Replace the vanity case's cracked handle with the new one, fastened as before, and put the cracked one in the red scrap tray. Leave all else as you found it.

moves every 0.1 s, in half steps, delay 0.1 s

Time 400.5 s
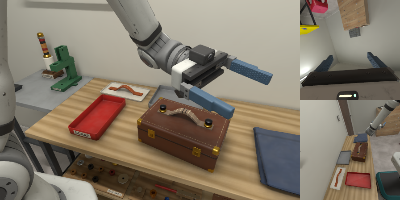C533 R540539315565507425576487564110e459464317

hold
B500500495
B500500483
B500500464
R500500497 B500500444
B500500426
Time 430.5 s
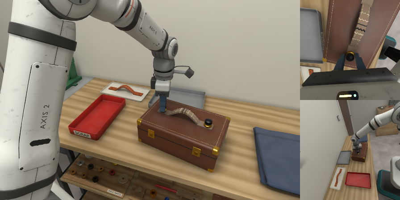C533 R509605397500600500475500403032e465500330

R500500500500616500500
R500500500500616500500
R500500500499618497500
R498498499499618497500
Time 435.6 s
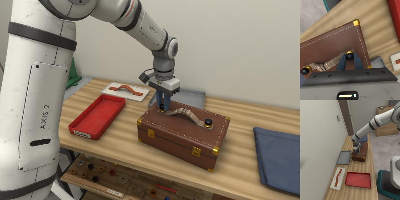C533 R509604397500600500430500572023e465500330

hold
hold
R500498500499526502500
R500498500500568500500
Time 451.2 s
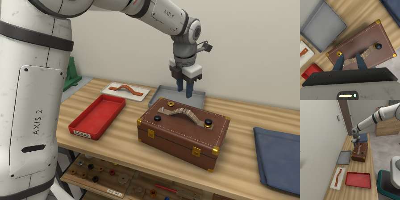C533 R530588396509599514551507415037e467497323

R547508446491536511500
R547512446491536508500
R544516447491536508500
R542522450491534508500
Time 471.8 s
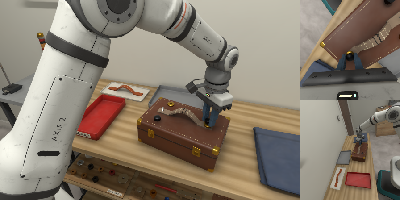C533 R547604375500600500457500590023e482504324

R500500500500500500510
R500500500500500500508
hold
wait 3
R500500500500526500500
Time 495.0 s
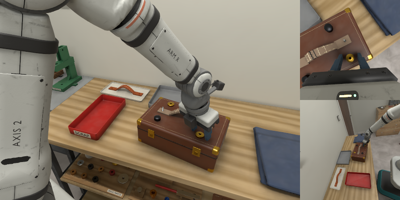C533 R540607365526595520562500421046e466494311

R496458503499518502500
R494458506499528506500
R490458513499536506500
R487460518497538505500
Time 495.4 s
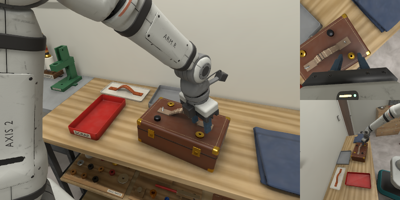C533 R539599366526595516549501413046e463493309

R482462524498540503500
R480468528498540503500
R478474531498542503500
R476478535499540502500
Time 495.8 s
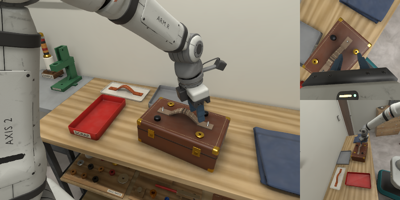C533 R535592371526596507523501403046e460492310

R475484536499540502500
R472488537499540502500
R472494537498542499500
R474496538499540497500
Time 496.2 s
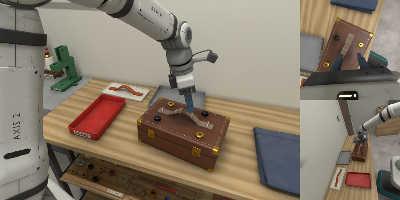C533 R529589379526597498494500400046e460493314

R472498537499540497500
R472502537499540497500
R472506537499540497500
R474510534500536496500
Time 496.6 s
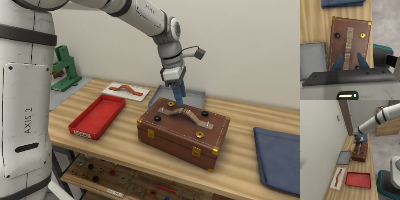C533 R524589386526596490466499406046e461495321

R480516528499526497500
R486518522499516497500
R490514513500508500500
hold
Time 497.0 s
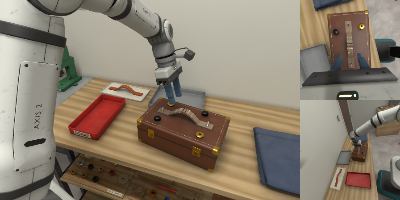C533 R520592392526595485450500413046e462498327

R500498500500500500500
hold
hold
hold
R516508488
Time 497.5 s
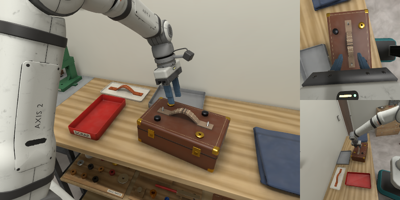C533 R520592392526595485450499414046e462498328

R531518478
R532532476502498501500
R520542484
R509544492
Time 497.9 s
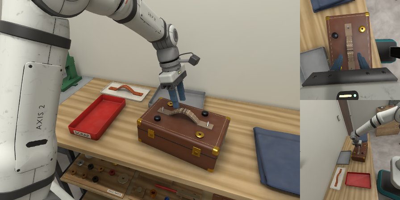C533 R524595389525596485450500413046e464498328

R504538497
R500520500
R498506499501500498500
hold
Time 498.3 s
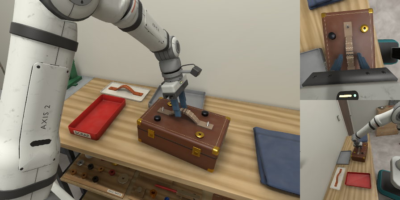C533 R526603388525596485451500413046e466500330

hold
R500500500500500500460
R500500500500500500460
R500498500500500500460
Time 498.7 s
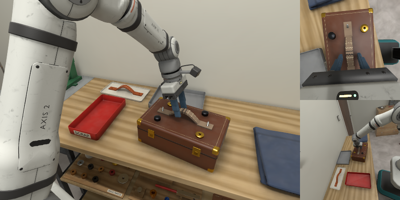C533 R525603388526595486451501413046e466500330

R500498500500500500461
hold
hold
R500498500
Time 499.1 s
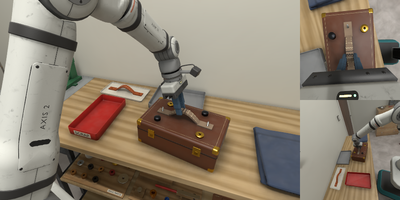C533 R525603388526595486451501413021e466500330

R500486500
R500470500
R497458501
R494456503499498502500
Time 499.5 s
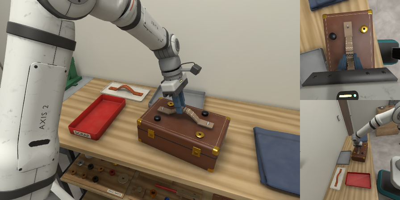C533 R525600388526596486451501413021e465499329

R476458510499490502500
R456464517500480504500
R440472521499470506500
R433484524500464509500
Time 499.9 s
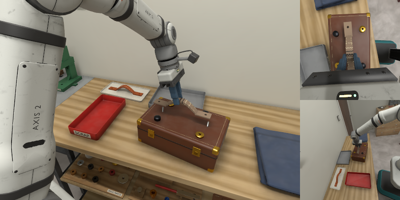C533 R521592390526596488457500410021e461497325

R431494525500462509500
R428498526501462507500
R430500527501462507500
R430504527501462507500
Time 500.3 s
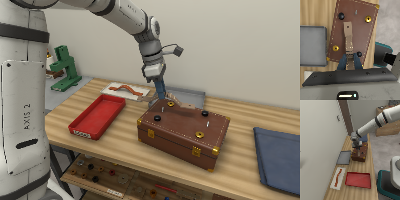C533 R507589395523597494482498402021e455495323

R430506527502462505500
R429508524503462504500
R430510527503462504500
R430512527502460505500
